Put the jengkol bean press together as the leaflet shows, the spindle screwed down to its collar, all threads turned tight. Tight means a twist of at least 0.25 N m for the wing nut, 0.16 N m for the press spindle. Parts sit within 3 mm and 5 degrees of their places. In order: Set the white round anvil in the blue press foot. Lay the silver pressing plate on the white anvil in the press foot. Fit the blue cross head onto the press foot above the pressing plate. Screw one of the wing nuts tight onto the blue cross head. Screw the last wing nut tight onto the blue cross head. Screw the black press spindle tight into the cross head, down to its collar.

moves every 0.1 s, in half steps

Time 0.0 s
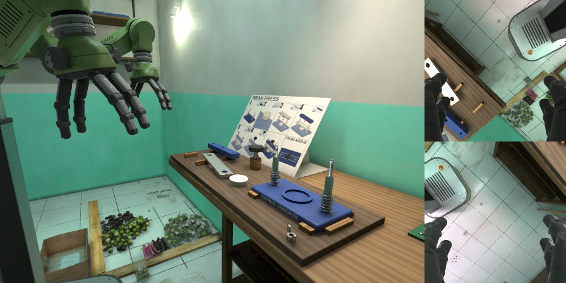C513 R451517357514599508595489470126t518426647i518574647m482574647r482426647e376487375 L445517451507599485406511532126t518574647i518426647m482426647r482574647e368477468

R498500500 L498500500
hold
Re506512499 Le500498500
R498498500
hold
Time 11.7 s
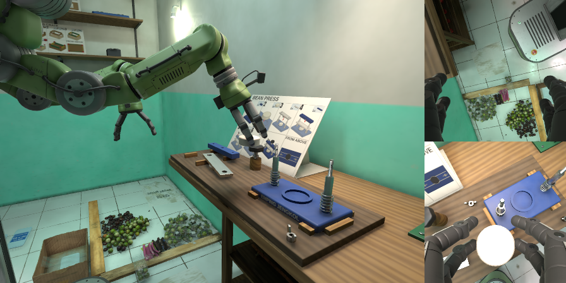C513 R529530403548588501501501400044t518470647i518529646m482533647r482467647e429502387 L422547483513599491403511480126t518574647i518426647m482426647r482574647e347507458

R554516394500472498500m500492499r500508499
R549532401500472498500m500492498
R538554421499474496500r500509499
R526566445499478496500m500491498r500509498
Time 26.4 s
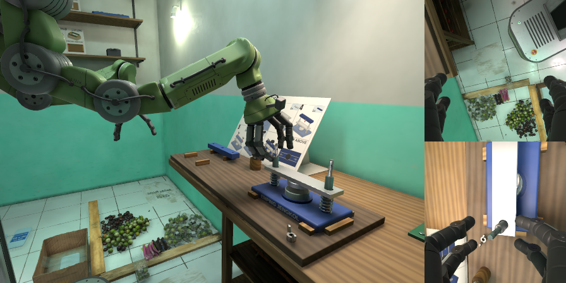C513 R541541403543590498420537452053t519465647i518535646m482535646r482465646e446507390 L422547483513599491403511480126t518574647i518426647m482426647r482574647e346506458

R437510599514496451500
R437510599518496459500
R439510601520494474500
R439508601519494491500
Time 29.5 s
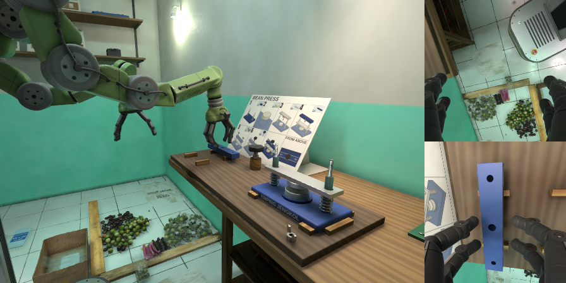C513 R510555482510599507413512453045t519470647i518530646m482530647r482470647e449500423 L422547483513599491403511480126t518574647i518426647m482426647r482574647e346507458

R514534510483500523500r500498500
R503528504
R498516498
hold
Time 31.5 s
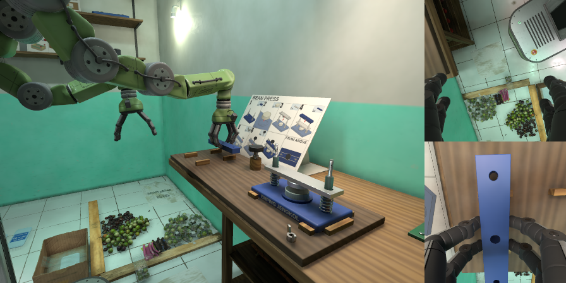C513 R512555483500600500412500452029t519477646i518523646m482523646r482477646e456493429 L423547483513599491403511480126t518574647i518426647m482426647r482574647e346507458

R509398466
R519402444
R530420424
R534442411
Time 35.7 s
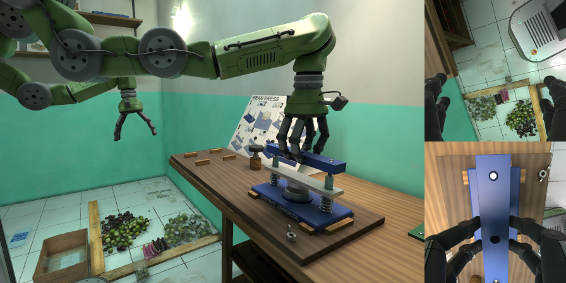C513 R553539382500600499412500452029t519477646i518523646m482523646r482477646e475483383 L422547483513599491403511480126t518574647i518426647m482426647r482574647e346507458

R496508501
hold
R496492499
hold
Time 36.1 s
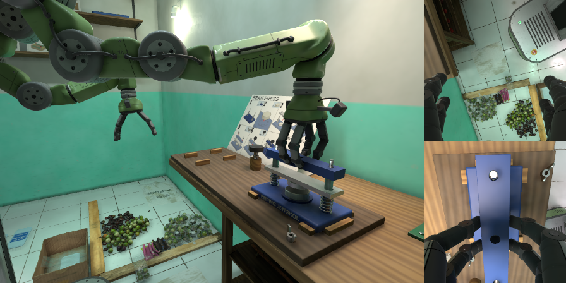C513 R553541382500600499412500452029t519477646i518523646m482523646r482477646e475484383 L422547483513599491403511480126t518574647i518426647m482426647r482574647e346507458

hold
R496498501t500513495i500481493m500481493r500519493
R496500501t500499500i500499500m500499500r500501500
Ri500501500m500501500r500499500
Rt500499500i500502500m500501500r500499500
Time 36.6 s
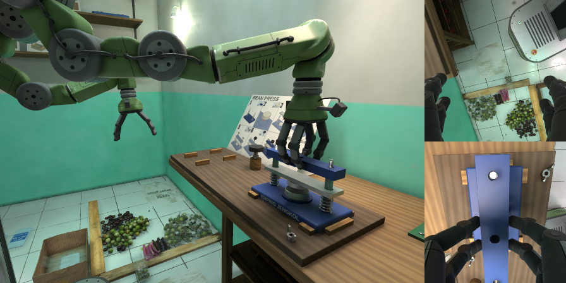C513 R553541382501600499412500452034t519475646i518524646m482524646r482475646e475484383 L422547483513599491403511480126t518574647i518426647m482426647r482574647e346506458

Rt500499500i500502500m500502500r500499500
Rt500498500i500502500m500502500r500498500
R496496501t500495500i500505500m500506500r500495500
R496490501
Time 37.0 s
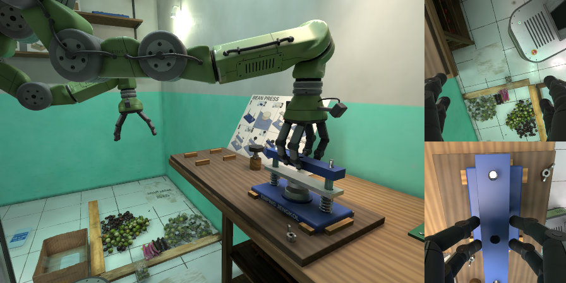C513 R553541382500600499412500452040t519471646i518528646m482528646r482472646e475484383 L422547483513599491403511480126t518574647i518426647m482426647r482574647e346507458

R496480501i500504500m500504500
R494472503500504498500
R490464514500526490500
R486460527501550480500
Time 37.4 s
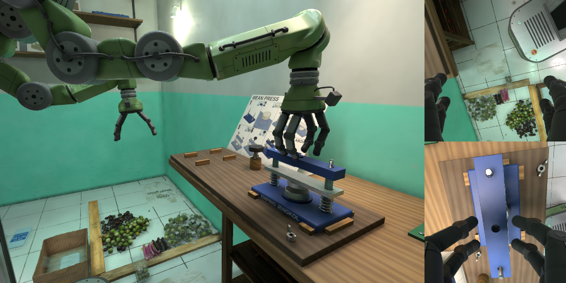C513 R552535384506600499407505464045t519470646i518531646m482531646r482470646e473484384 L422547483513599491403511480126t518574647i518426647m482426647r482574647e346507458

R480464538503572471500
R477470544510586464500
R475478549520592460500
R476482551526592461500
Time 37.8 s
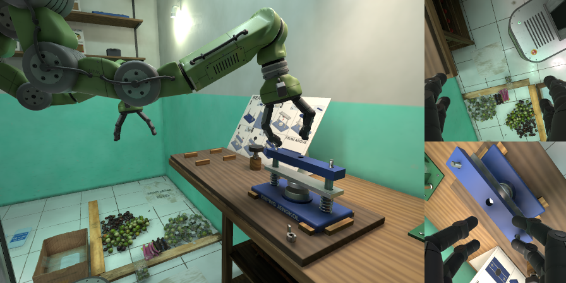C513 R548529394532595497409531528045t519470646i518531646m482531646r482470646e459497388 L422547483513599491403511480126t518574647i518426647m482426647r482574647e346507458

R476484551534588462500
R478484550542584461500
R478488550550580461500
R476490551557578464500
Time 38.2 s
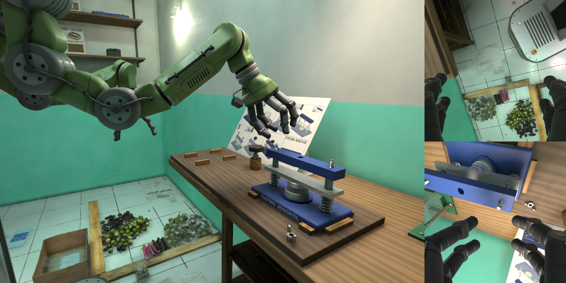C513 R544526405556583499454532583045t519470646i518531646m482531646r482470646e445511391 L422547483513599491403511480126t518574647i518426647m482426647r482574647e346507458

R476498551565576473500
R478508552568574485500
R481522548570574495500
R484534541573574500500
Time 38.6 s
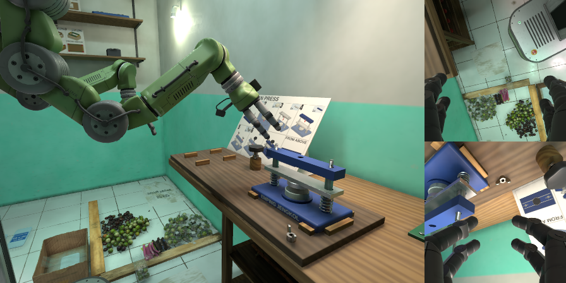C513 R540529416565576504510487599045t519470646i518531646m482531646r482470646e436519393 L422547483513599491403511480126t518574647i518426647m482426647r482574647e346507458

R487544533572574505500
R489550522570576507500
R490556516570576507500
R493556509568576505500
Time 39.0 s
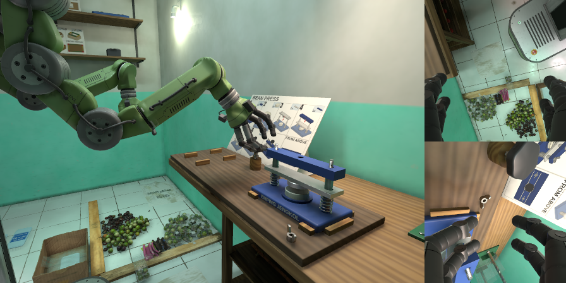C513 R539540420565576507558445560045t519470646i518531646m482531646r482470646e432523392 L422547483513599491403511480126t518574647i518426647m482426647r482574647e346507458

R495554505562570506500
R496546503554560505500
R498532500539544504500
R498518498525528502500
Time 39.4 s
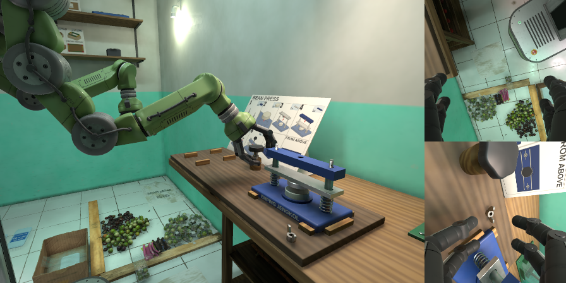C513 R539549421565576507575435511045t519470646i518531646m482531646r482470646e429526391 L422547483513599491403511480126t518574647i518426647m482426647r482574647e346507458

R498508498512514500500
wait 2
R498498500
hold
R500500500
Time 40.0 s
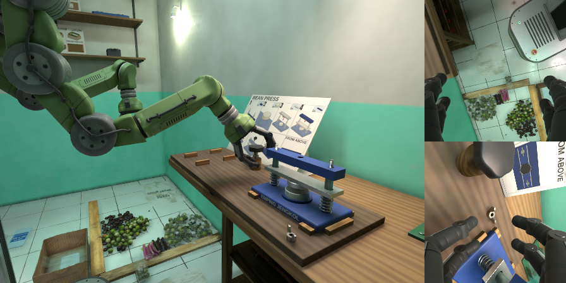C513 R539550421565576507575434506045t519470646i518531646m482531646r482470646e429526391 L422547483513599491403511480126t518574647i518426647m482426647r482574647e346507458

hold
hold
hold
R504500499500500510500t500504500i500495500m500495500r500505500
R512504500497500521500t500510500i500489500m500489500r500510500
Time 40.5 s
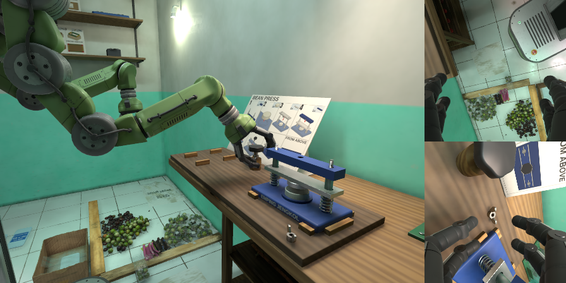C513 R539551421563577507577437507044t519470646i518530646m482530646r482470646e431526392 L422547483513599491403511480126t518574647i518426647m482426647r482574647e346507458

R527510502496500537500t500511500i500488500m500488500r500511500
R537516504495500554500t500511500i500489500m500489500r500511500
R546516507492500562500t500505499i500491498m500491498r500509498
R545520505492500564500t500500501i500499500m500499500r500501500
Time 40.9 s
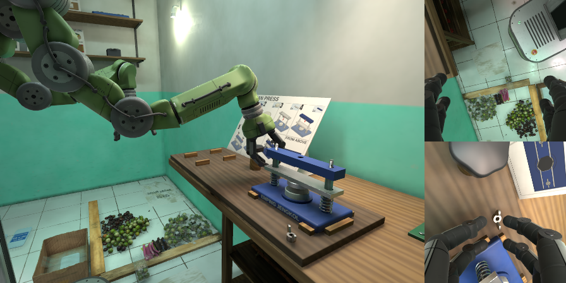C513 R546555422532595503594468509018t519483646i518517646m482517646r482483646e455514398 L422547483513599491403511480126t518574647i518426647m482426647r482574647e346507458

R537528502495500556500t499500500i500498500m500498500r500502500
R527534502497498543500t500510497i500487495m500487495r500513495
R510534500498498523500t500501500i500499501m500499501r500500501
R500526500499500506500t500504499i500495499m500495499r500505499
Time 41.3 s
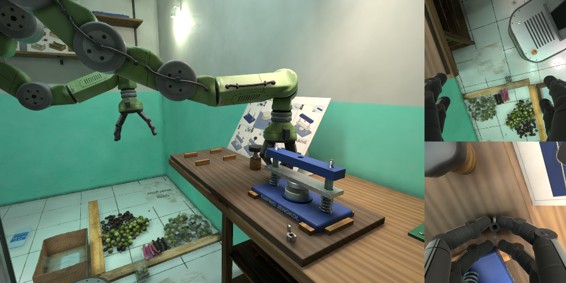C513 R552562422500600500600500510005t519488644i518509644m482509644r482490644e477495402 L423547483513599491403511480126t518574647i518426647m482426647r482574647e346507458

R494516501t500496502i500507503m500507503r500494503
R498502500
hold
hold
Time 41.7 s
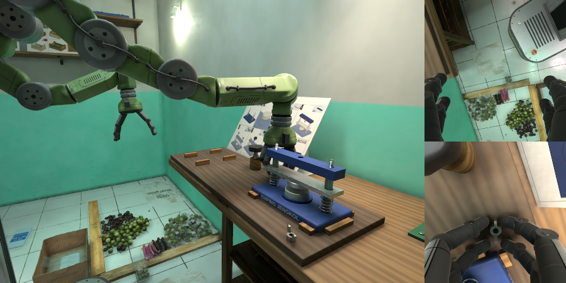C513 R551565422500600500600500510015t518484646i518515646m482515646r482485646e477494402 L422547483513599491403511480126t518574647i518426647m482426647r482574647e346507458

R498500500t500502500i500497500m500497500r500502500
R498500500t500504500i500495500m500495500r500504500
R498500500502500498500t500504500
Rt500504500i500495500m500495500r500504500
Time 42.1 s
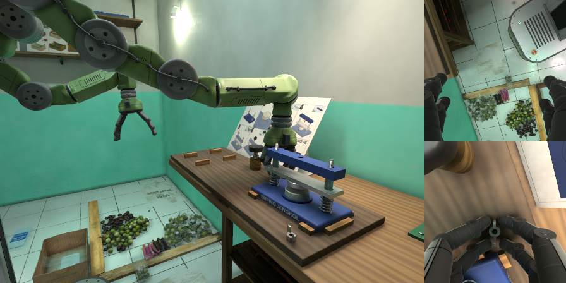C513 R552565422500600500600500510009t518487646i518512647m482512647r482488646e477495402 L422547483513599491403511480126t518574647i518426647m482426647r482574647e346507458

Rt500504500i500495500m500495500r500505500
Rt500504500i500495500m500495500
Rt500504500i500495500m500495500r500505500
R498496500t500504498i500494497m500494497r500506497
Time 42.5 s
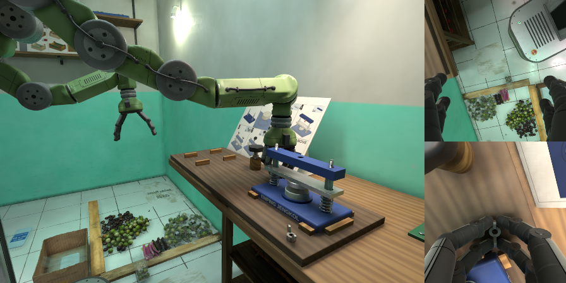C513 R552565422501600500600499510001t519491647i518508647m482508647r482491647e477495402 L422547483513599491403511480126t518574647i518426647m482426647r482574647e346507458

R496486501t500513493i500480489m500480489r500520489
R496472499500496500500t500522487i500468479m500468479r500532479
R496460499500472500500t500525485i500465476m500465476r500535476
R498454498498444500500r500534477
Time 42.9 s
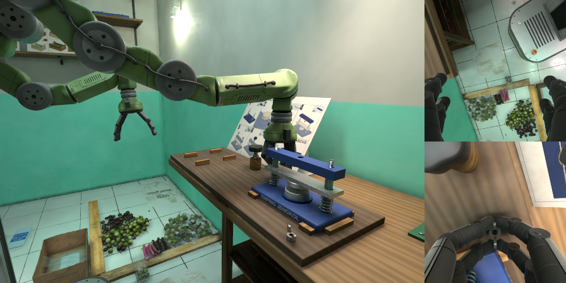C513 R552561422500600501598499518000t518493645i518506646m482506646r482493645e476495402 L422547483513599491403511480126t518574647i518426647m482426647r482574647e346507458

R498450500498420500500t500523486
R496450501500406500500
R495450497500400500500
R495448495500398500500
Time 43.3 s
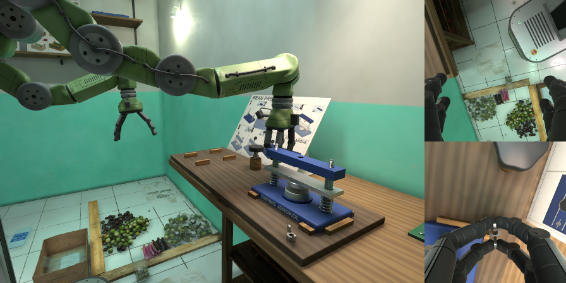C513 R552550422501600501567499575000t519493645i518506646m482506646r482493645e476492402 L422547483513599491403511480126t518574647i518426647m482426647r482574647e346507458

R492448491498398500500
R490450487498398500500
R487454482498398500500
R486458478500398500500
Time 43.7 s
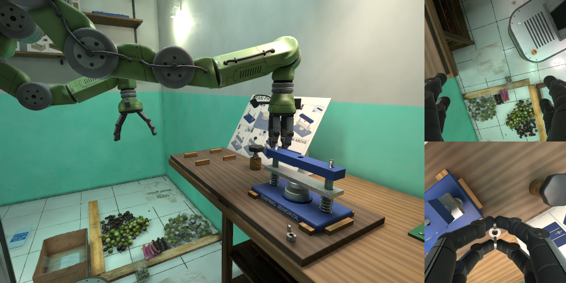C513 R551541420501600500506500600000t519493645i518506646m482506646r482493645e475488401 L422547483513599491403511480126t518574647i518426647m482426647r482574647e346506458

R483460472500398500500
R481462471498398500500
R480466467498398500500
R480470465498398500500
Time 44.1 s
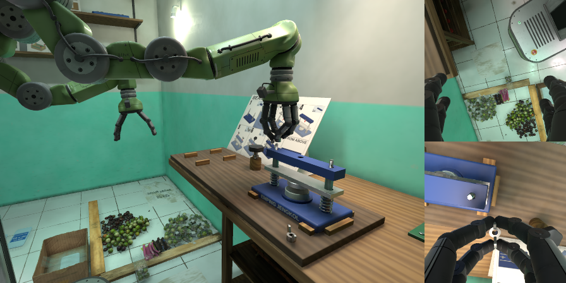C513 R547532413501600501429500570000t519493645i518506646m482506646r482493645e472483397 L422547483513599491403511480126t518574647i518426647m482426647r482574647e346506458

R480476467498408500500
R483480468498422500500
R486486478500442502500
R490492487500464502500
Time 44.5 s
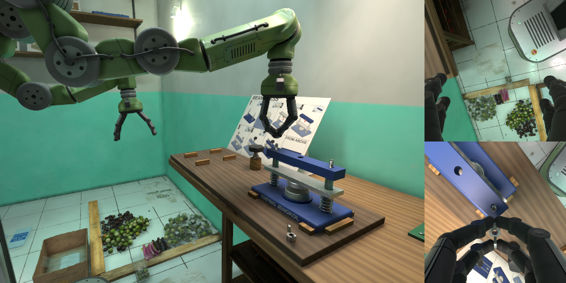C513 R544528407500600501402500519000t519493645i518506646m482506646r482493645e469480394 L422547483513599491403511480126t518574647i518426647m482426647r482574647e346507458

R495496493498482500500
hold
R496498501
hold
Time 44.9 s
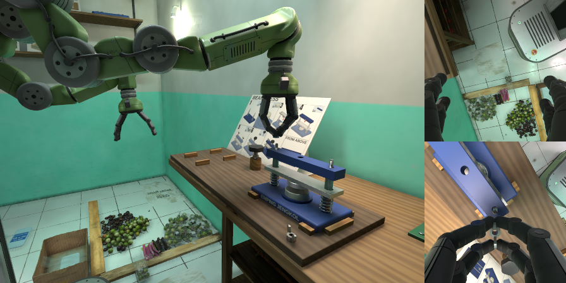C513 R544528406500600500401500511000t519493645i518506646m482506646r482493645e468479394 L422547483513599491403511480126t518574647i518426647m482426647r482574647e346507458

R496498499
R495498485
R494500473
R494502473
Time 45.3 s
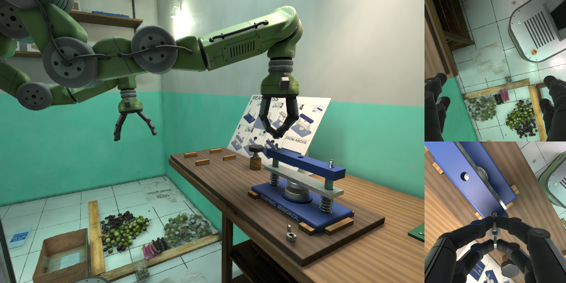C513 R543528403500600500401500512000t519493645i518506646m482506646r482493645e468479392 L422547483513599491403511480126t518574647i518426647m482426647r482574647e346507458

R494504479
R494508489
R495510497
R498512500
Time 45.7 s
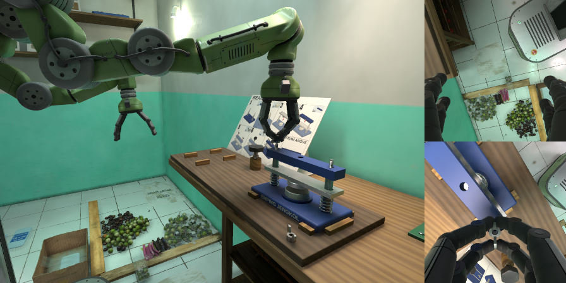C513 R543530400500600500401500511000t519493645i518506646m482506646r482493645e467481391 L422547483513599491403511480126t518574647i518426647m482426647r482574647e346507458

R498514500
R498512500
R496508501
R496504501
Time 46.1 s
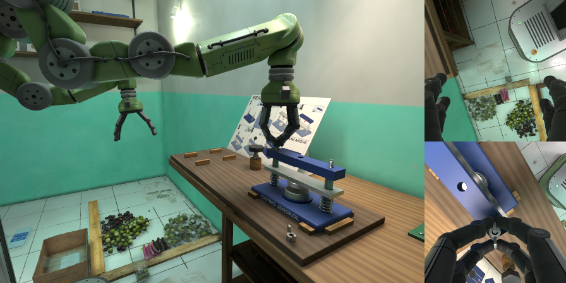C513 R543533400500600500401500512000t519493645i518506646m482506646r482493645e467483391 L422547483513599491403511480126t518574647i518426647m482426647r482574647e346507458

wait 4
R496496501
R494496501
hold
hold
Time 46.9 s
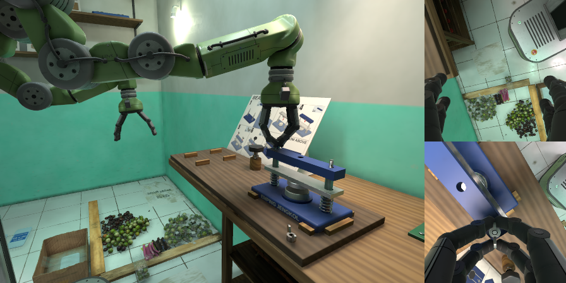C513 R543534400500600500401500511000t519493645i518506646m482506646r482493645e467483391 L422547483513599491403511480126t518574647i518426647m482426647r482574647e346507458

hold
R494498501t500512494i500481490m500481490r500518491
Rt500501500i500499500m500499500r500501500
Rt500499500i500501500m500501500r500499500
R496500501t500499500i500502500m500502500r500499500
Rt500499499i500502499m500502499r500499499
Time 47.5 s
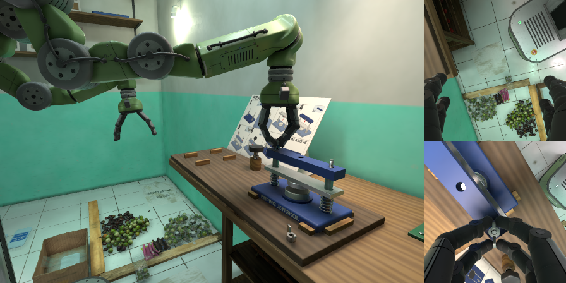C513 R543533400500600500401500511002t519490646i518508646m482508646r482490646e467483391 L422547483513599491403511480126t518574647i518426647m482426647r482574647e346507458

Rt500498499i500503499m500503499r500499499
R496496501t500491500i500510500m500510500r500492500
R496494501t500483500i500516501m500515501r500484500
R494496499490500491500t500481500i500519501m500519501r500480500
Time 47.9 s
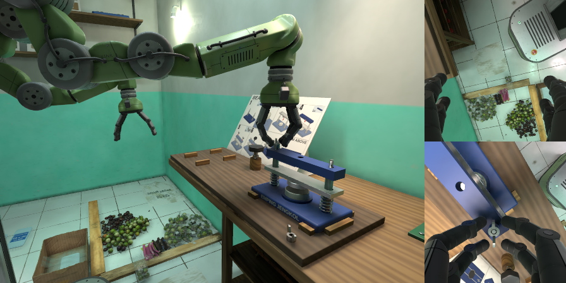C513 R542533400501600499401501512025t519478646i518519646m482518646r482480646e466483391 L422547483513599491403511480126t518574647i518426647m482426647r482574647e346507458

R491498495481500481500t500488501i500515501m500515501r500486501
R489502494469500471500
R487504494461500462500
R487506494457500458500
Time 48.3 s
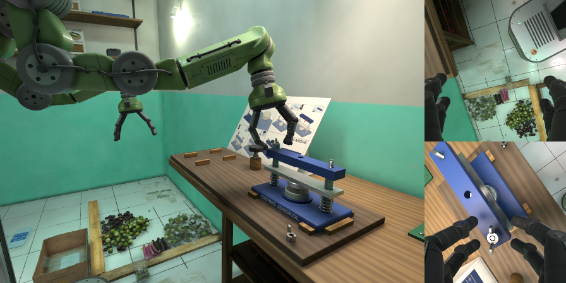C513 R541534398524594476404527508045t519469647i518530647m482530647r482470647e455491394 L422547483513599491403511480126t518574647i518426647m482426647r482574647e346506458

R487506492457500460500
R491506493464500467500
R490504491476500476500
R478502479488500486500
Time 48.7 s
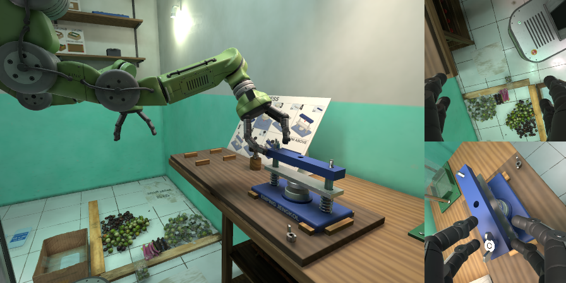C513 R539535395543579456412548500045t519469647i518530647m482530647r482470647e443501397 L422547483513599491403511480126t518574647i518426647m482426647r482574647e346506458

R464502467
R451500475
R449498496
R459498521r500504499
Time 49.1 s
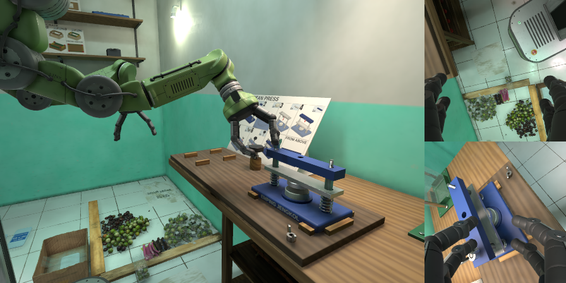C513 R530535392544578455413549499045t519469647i518530647m482530647r482465648e433504393 L422547483513599491403511480126t518574647i518426647m482426647r482574647e346507458

R474500541r500506499
R502500548
R526500546r500506499
R543500529r500503499
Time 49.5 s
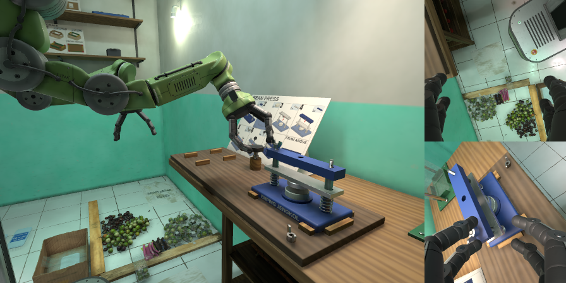C513 R531535401544578455413549500045t519469647i518530647m482530647r482472646e436503397 L422547483513599491403511480126t518574647i518426647m482426647r482574647e347507458

R550500506
R542500481500500500500r500496501
R524498462r500494501
R498498452r500492502
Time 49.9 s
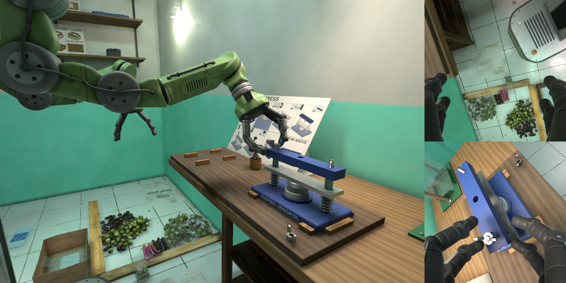C513 R540535399543578455412548499045t519469647i518530647m482530647r482475645e443502398 L422547483513599491403511480126t518574647i518426647m482426647r482574647e346507458

R474498452
R456498465r500494501
R447498484
R451498510
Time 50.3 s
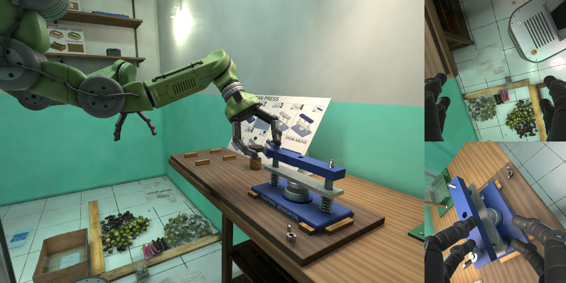C513 R531535392544578455413549499045t519469647i518530647m482530647r482463647e435504393 L422547483513599491403511480126t518574647i518426647m482426647r482574647e346506458

R465498532r500505500
R492500548r500507499
R516500550r500508499
R538500536r500507499
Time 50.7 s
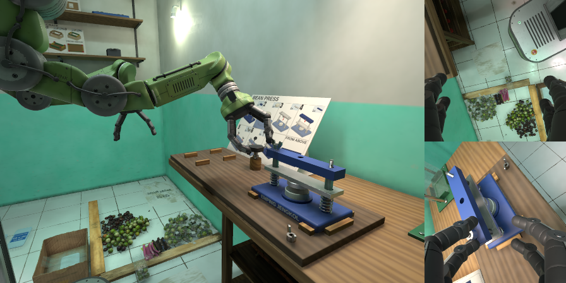C513 R530535399543578455413549500045t519469647i518530647m482530647r482469646e435504396 L422547483513599491403511480126t518574647i518426647m482426647r482574647e347507458

R550500518
R545500491
R531498469r500497501
R507498454r500495501
